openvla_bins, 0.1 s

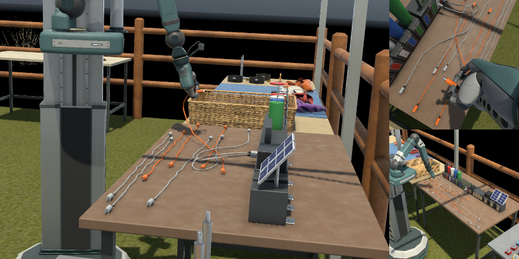R 12 -141 2239, 43 58 70, -13 80 -58, 0, tips 17 36 105, 19 56 107, 7 44 63. Base. Camera 498, 4 -98 -21

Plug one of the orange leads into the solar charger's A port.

128 128 128 128 128 128 0 128 128 128 128 128 128 128 128 128 132 128 128
